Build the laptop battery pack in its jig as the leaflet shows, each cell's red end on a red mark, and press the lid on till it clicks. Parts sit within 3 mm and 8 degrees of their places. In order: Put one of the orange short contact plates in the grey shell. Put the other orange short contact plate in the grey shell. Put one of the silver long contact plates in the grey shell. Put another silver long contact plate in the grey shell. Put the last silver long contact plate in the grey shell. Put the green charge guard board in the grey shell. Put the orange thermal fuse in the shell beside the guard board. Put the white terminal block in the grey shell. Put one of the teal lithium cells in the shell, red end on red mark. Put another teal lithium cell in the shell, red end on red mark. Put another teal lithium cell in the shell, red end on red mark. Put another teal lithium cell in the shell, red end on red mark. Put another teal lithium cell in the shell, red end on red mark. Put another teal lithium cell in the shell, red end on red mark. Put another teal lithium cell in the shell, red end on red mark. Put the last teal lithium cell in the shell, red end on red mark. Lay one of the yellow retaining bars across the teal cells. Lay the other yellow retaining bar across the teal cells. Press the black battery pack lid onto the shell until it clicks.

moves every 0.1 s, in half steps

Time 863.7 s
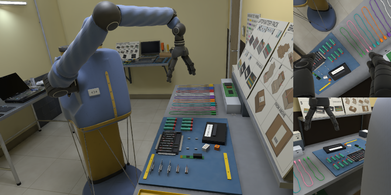C521 R544587560500600500586500551152t500408677i515590678m485590678e457494493

R498498501
B498501505
B493502518
B486504534
B479506549
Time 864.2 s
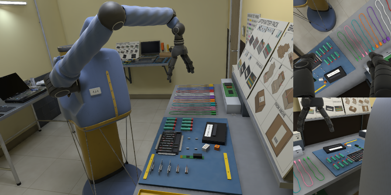C521 R545587575500600501582499557152t500408677i515590678m485590678e462494499

B475507560
B473507565
B473507565
B475507561
B479506550
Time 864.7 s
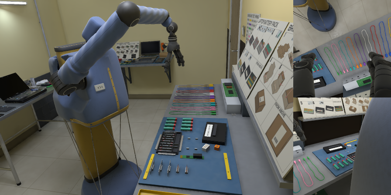C521 R541587623500600500566500575152t500408677i515590678m485590678e477494530

B484505537
B492503520
hold
hold
hold
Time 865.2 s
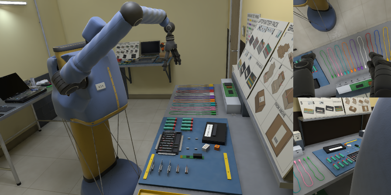C521 R539587633500600501563500578152t500408677i515590678m485590678e480494540

hold
hold
hold
hold
R498500489t500505500i500495500m500495500e494494490
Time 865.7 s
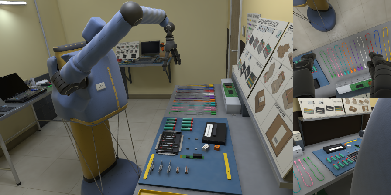C521 R538587633500600500563500578152t500408677i515590678m485590678e480494540

R495502477t500512500i500488500m500488500e485486481
R493504459500504500500e472472471
R493508445500506500500t500510499i500490499m500490499e459460465
R492510432502506499500t500507499i500489499m500489499e453456456
R493510422502508499500t500506500i500489500m500489500e461472442
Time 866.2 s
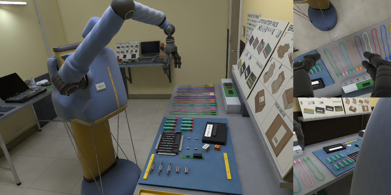C521 R537590619500600500566499575125t500424676i515572678m485572678e471485532

R492512417502510499500t500506500i500488500m500488500e475494431
R495514418502510499500t500507500i500487500m500487500e482508426
R495512421500510500500t500508500i500488500m500488500
R492512420500512500500t500508500i500488500m500488500
R493514422500514500500t500508500i500488500m500488500
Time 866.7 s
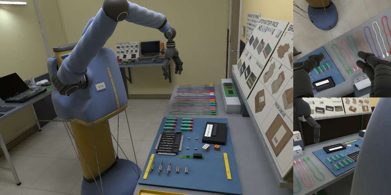C521 R536594598501600502573498569099t500434677i515556678m485556678e465486513

R495512421499514498500t500509500i500488500m500488500
R493514422499512498500t500509500i500488500m500488500e476508440
R493512422500512500500t500510500i500488500m500488500e474508441
R493512422500514500500t500510500i500488500m500488500e474512441
R496514422500516500500t500511500i500488500m500488500e475516442
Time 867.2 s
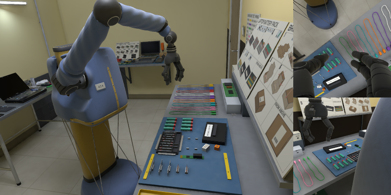C521 R534598573502600502582497558064t500449677i515536678m485536678e458489495

R494514423499516498500t500512500i500488500m500488500e475516445
R496514422499514498500t500512500i500488500m500488500e472516444
R496512422500514500500t500512500i500488500m500488500e471516447
R494512423500516500500t500512500i500490500m500490500e471518450
R494514423499516498500t500512500i500495500m500495500e469518451
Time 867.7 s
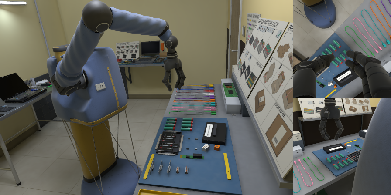C521 R533603551503600502589496545029t500468677i515520678m485520678e450493479

R494514423499516498500t500512500i500496500m500496500e469518451
R494512423499516498500t500512500e470518453
R496512422499516498500t500504499i500495499m500495499e469518455
R496514422499516498500t500503500i500499500m500499500e469518458
R495514425499516498500t500504499i500497499m500497499
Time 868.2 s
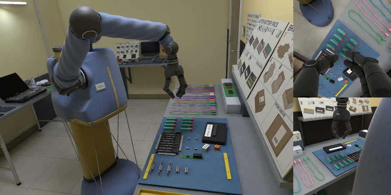C521 R532607529505600502595495531014t500479676i515515678m485516678e440498466

R495512425499518498500t500511497i500494498m500494498
R495512425500518500500t500501500i500501500m500501500
R494514423500516500500t500499501i500503501m500503501e469518465
R494514423499516498500
R495514425499516498500
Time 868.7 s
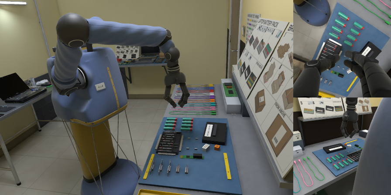C521 R531611509506600502598494517011t500482676i515516678m485516678e431503456

R497516424497516499500
R497514424497514499500e473518472
R494516423499514498500e470518472
R494516423499516498500e472522471
R494516423499516498500e476522473
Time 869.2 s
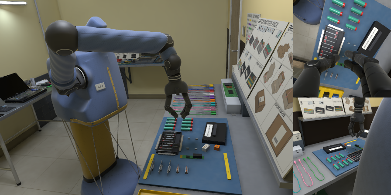C521 R529617484507600501600493501012t500482677i515517678m485517678e423508448

R497518424499514498500e477522475
R495518425497514499500e478522476
R494518423497514499500e479524478
R495518425499512498500e480524480
R497522424499512498500e482526479
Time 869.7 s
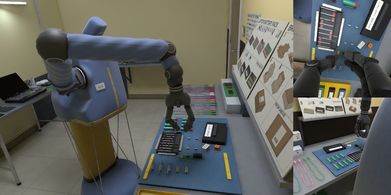C521 R528623463508600500599492488012t500482677i515517678m485517678e416514442

R495522425499512498500e484526479
R495524425497512499500e487528480
R495526425497510499500e488528481
R495530429497510499500e492528484
R497534431499510498500e494530483
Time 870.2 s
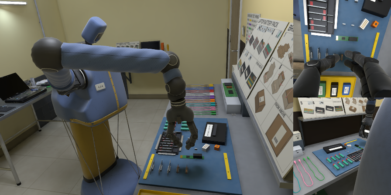C521 R527631441508600499597492478012t500482677i515517678m485517678e413520437

R497536443499508498500e495530484
R497534457
R498530475497504499500
R501522490
R499510498
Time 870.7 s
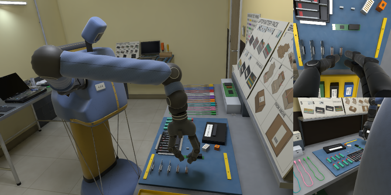C521 R526640432508600498596491474012t500482677i515517678m485517678e413526434

hold
hold
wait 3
R500496504
R502494506
R502494506
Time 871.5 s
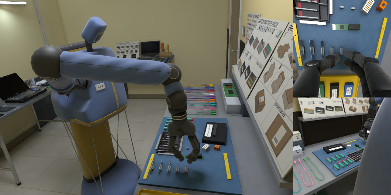C521 R526640432509600498596491474012t500482677i515517678m485517678e412526434

hold
hold
R499506503
R501516502
R503526501500498500500
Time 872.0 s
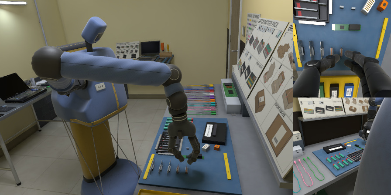C521 R526641433509600498596491474012t500482677i515517678m485517678e413527433

R504532502
R502534503e512518497
R499530503
R498522504
R498516504t500504500i500496500m500496500
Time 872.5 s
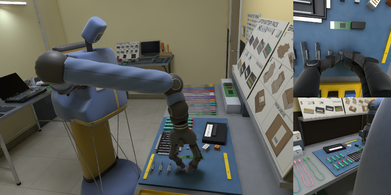C521 R527650433509600498596491475012t500482677i515517678m485517678e415532432

Rt500505500i500495500m500495500
Rt500505500i500495500m500495500
Rt500505500i500495500m500495500
Rt500505500i500495500m500495500
Rt500502500i500498500m500498500
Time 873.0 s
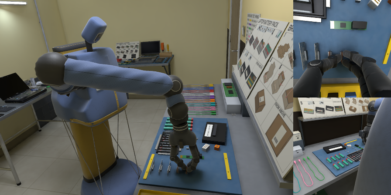C521 R527651433509600498596491475000t500488677i515511678m485510678e415532432

Rt500504498i500497498m500497498
Rt500508496i500494497m500494497
R500496500t500511494i500492496m500492496
R501488502
R499476503i500491497m500492497
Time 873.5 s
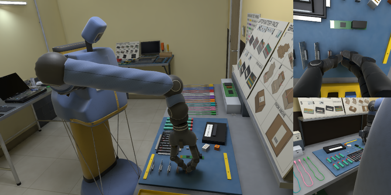C521 R527651432509600498596491475000t500490676i515509678m485509678e415532432

R500462507t500510496
R500452514m500492497
R498452542e502476511
R497460570e506476513
R497476592e512484511
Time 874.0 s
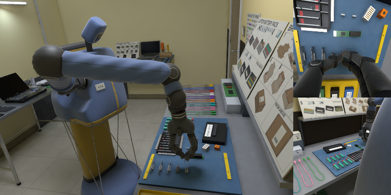C521 R527641438509600498596491475000t500489676i515509678m485509678e413525434

R495490605
R495496612501500502500
R494498610
R495498612e531494516
R495498612e536492520
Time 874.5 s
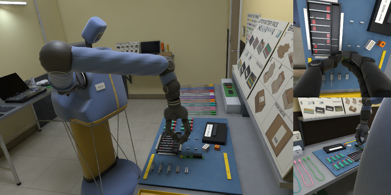C521 R526639470509600497596491475000t500489676i515509678m485509678e419523438

R495496612e538496519
R496498609501502502500e541498519
R497502599e541502519
R496510588e540506518
R497520566
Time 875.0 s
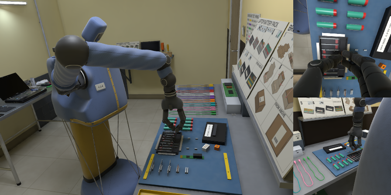C521 R525640498508600497596492474000t500489676i515509678m485509678e431521444

R497530544
R498530523
R500520507
R498510501
hold
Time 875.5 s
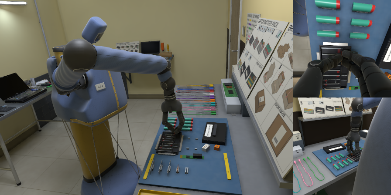C521 R524647503508600498596492474000t500489676i515509678m485509678e435525445

hold
hold
R502498503501500497500
R500502504500500496500
R500504504500502496500
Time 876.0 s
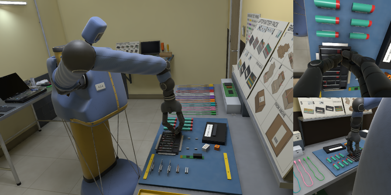C521 R524648504510599498596490474000t500489676i515509678m485509678e435526444

R500504504500502496500
R499506503500500496500
R499506503
R499504503499500498500
R499502503
